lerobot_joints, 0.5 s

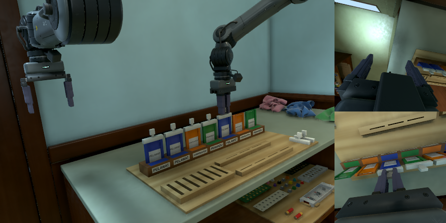R joints 39 45 -71 77 -61 -28 108, 424 -317 144, 0 0 -100, 0 100 0, 16. L joints 16 1 3 83 3 -100 -5, 526 277 259, 0 0 -100, 0 -100 0, 94. Torso joints 692. Base. Camera -225 380 349, 82 -54 -20, -56 -82 -9
{"right_j1.pos": 38.8, "right_j2.pos": 45.0, "right_j3.pos": -70.8, "right_j4.pos": 77.2, "right_j5.pos": -60.7, "right_j6.pos": -28.0, "right_j7.pos": 108.5, "right_grip.pos": 17, "left_j1.pos": 16.3, "left_j2.pos": 1.2, "left_j3.pos": 2.7, "left_j4.pos": 83.3, "left_j5.pos": 2.5, "left_j6.pos": -99.7, "left_j7.pos": -5.4, "left_grip.pos": 100, "t1.pos": 691.9, "forward.pos": 0.0, "left.pos": 0.0, "turn_left.pos": 0.0}

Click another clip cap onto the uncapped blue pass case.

{"right_j1.pos": 38.5, "right_j2.pos": 44.2, "right_j3.pos": -71.1, "right_j4.pos": 75.5, "right_j5.pos": -59.6, "right_j6.pos": -27.8, "right_j7.pos": 107.3, "right_grip.pos": 30, "left_j1.pos": 16.3, "left_j2.pos": 1.2, "left_j3.pos": 2.7, "left_j4.pos": 83.3, "left_j5.pos": 2.5, "left_j6.pos": -99.7, "left_j7.pos": -5.4, "left_grip.pos": 100, "t1.pos": 691.9, "forward.pos": 0.0, "left.pos": 0.1, "turn_left.pos": 0.0}
